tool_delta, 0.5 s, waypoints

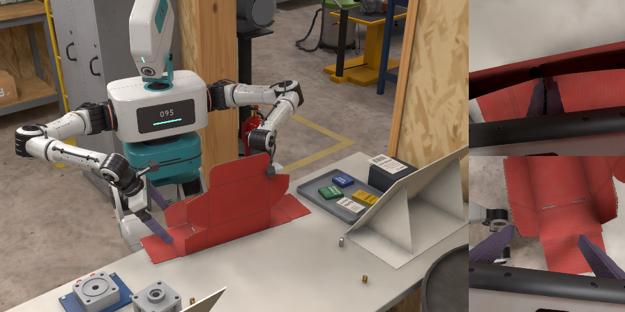R -218 947 1301, 45 87 22, 16 16 -97, 128. L 72 976 1363, 3 100 -9, -91 -1 -41, 2. Base. Camera 1812, -1 49 87, 100 2 0

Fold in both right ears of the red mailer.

R514546500501500499500 L499500513500500500498 B500500500
